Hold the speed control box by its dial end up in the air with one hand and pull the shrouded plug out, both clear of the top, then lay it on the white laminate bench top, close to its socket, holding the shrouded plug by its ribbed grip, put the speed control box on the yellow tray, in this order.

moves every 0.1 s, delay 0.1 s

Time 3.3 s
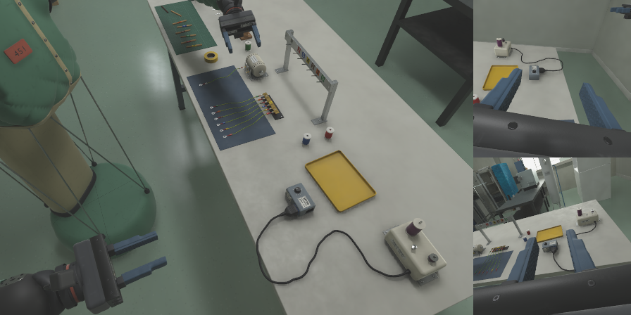C554 R470638304588512545545507411039e298656267 L509650466524520405403510478080e422666617

R531517511498500503500e543538508 L512520471504497503500
R536519515498500504500e550540511 L514523466505497503500
R541522519497499504500 L516527461506497503500
R542521521496499505500 L518528460506497503500
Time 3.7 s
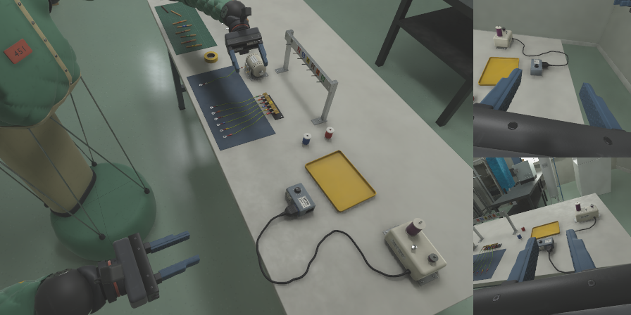C554 R487648309587518545545506411039e320671271 L516661451526528408404507475080e435672603

R543521525496499506500 L517529459507497503500
R542520528495499506500 L517529459507497503500
R540519529495499506500 L517528460506496503500
R540518532495499507500 L517529458506496504500
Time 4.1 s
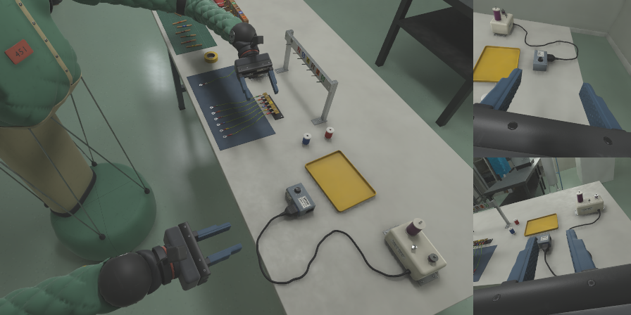C554 R503657318585526546546505412039e336675274 L524673435528537411404505472080e444677590

R539516534495499507500 L517529459506497504500
R537515535494499508500 L517528460506497503500
R537515538494499508500 L517529458507497503500
R536514538494499508500 L517529458507496503500
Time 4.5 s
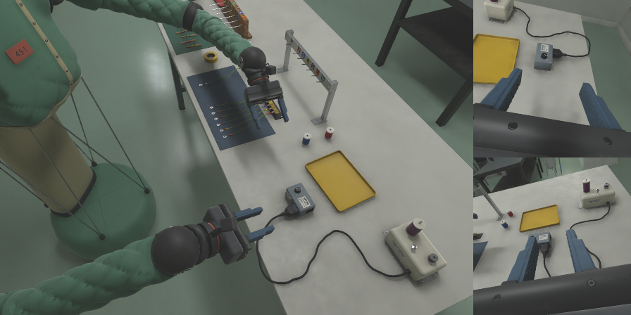C554 R523666333580541545548503412039e364679282 L533688414530547417405503467080e456685565

R535513538494499508500 L517528459506496503500
R535512538494499508500 L517530459506497504500
R532512535494499508500 L516526462506497503500
R527510530495499506500 L513522468505497503500
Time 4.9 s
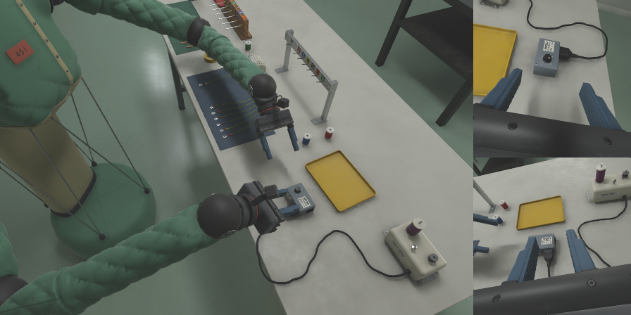C554 R537672348574552543549501413039e380679290 L540699398531555422407501464080e461688549

R521506524496499504500 L510517476504498502500
R513503517497500503500 L506510485503499501500
R507500510498500502500 L503505492
R501500505 L500501497500499500500
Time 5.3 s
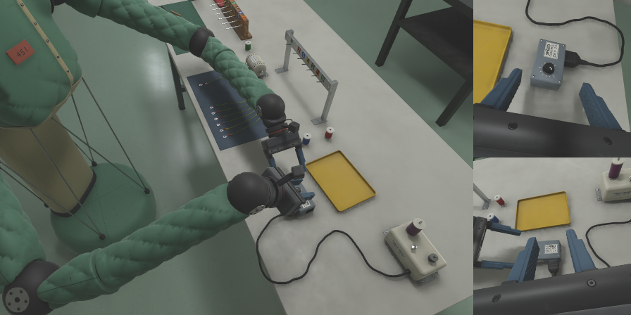C554 R547676358570560540550500414039e393678297 L545708386531561427408500461080e464688535

L499499500500499500500
hold
hold
hold
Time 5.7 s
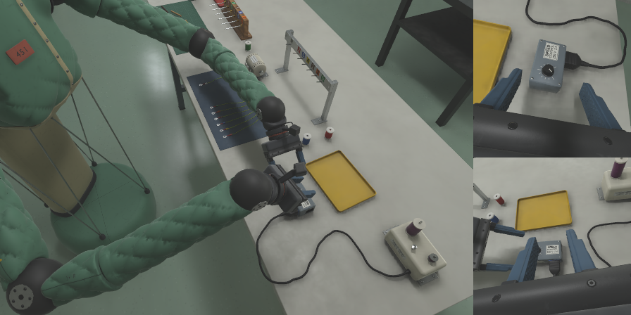C554 R548676359569560540551500414039e394678298 L545708385531562428408500461080e464688534

hold
R499496502 L499497502
hold
L499497502
hold
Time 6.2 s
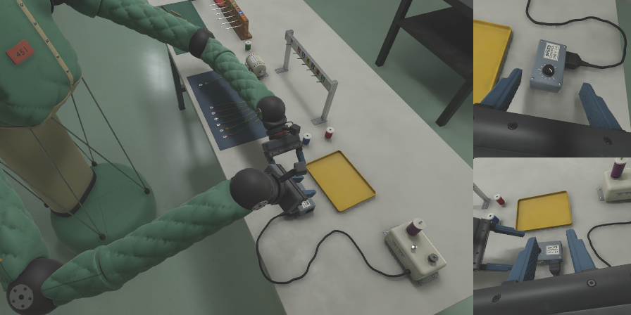C554 R548676359569560540550500414039e394677298 L545708385531562428408500461080e464688534

hold
L503508495
L507518489
L508525486
L509524486
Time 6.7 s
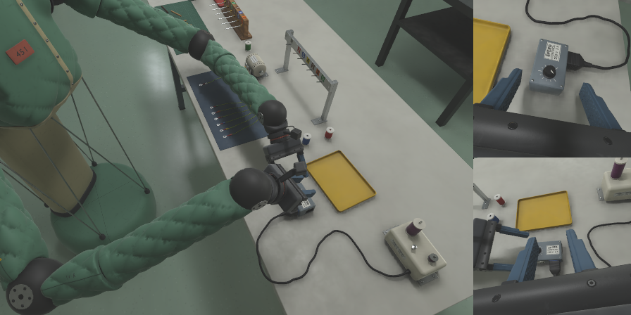C554 R547676359569560540550500414039e394677298 L547712383531562428408500461080e464689531

L508521488
L505515491
L502507497
hold
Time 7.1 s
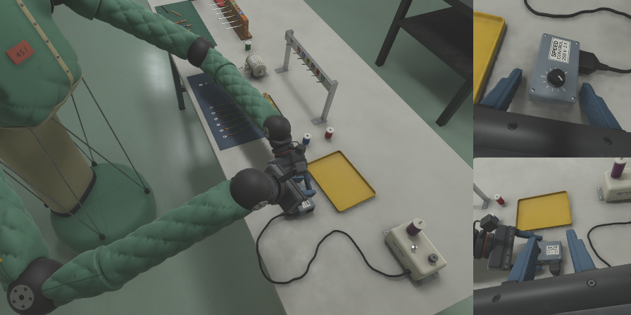C554 R548676359569560540551500414039e394677298 L551722377531562428408500461080e463692523

hold
L499498501500500500460
L499498500500500500460
L499498500500500500460
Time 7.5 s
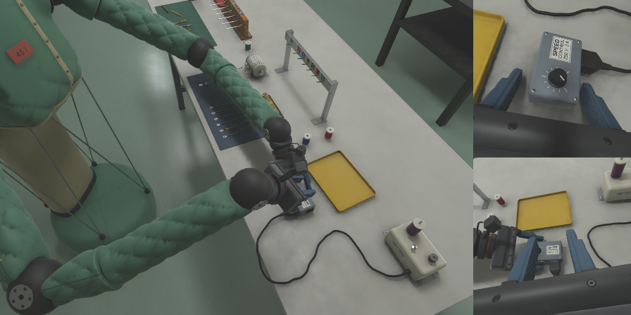C554 R547676359569560540550500414039e394677298 L551722377531562428408500461070e464692523

L499498501500500500460
L499499501500500500490
L499499501500500500490
L499498501500500500490
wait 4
R503501503 L500487502
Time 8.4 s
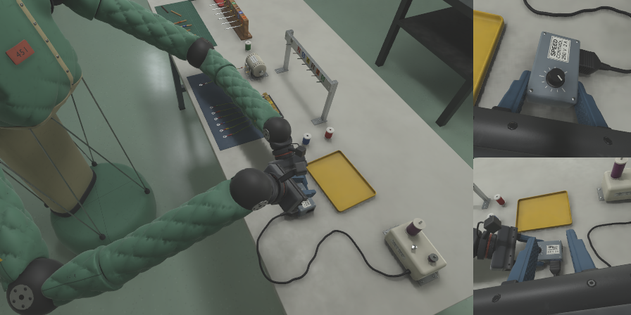C554 R548676359569560540551500414039e394677298 L551722377531561427408500461056e464692523

R508505506 L503475503
R514510510 L511464505500498500500
R517512512 L520461508500497500500
R518514511 L530462512500495500500
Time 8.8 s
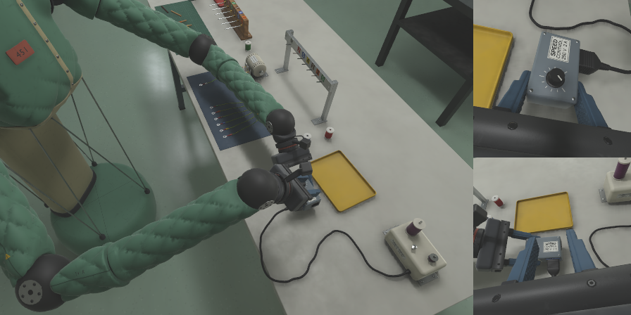C554 R552680361569560540551500414039e397678301 L554712378532562428409500459056e466688523

R516512510 L534470514499494500500
R513510509 L532475513499494500500
R511507508 L527479511500495500500
R508505506 L520483508500496499500
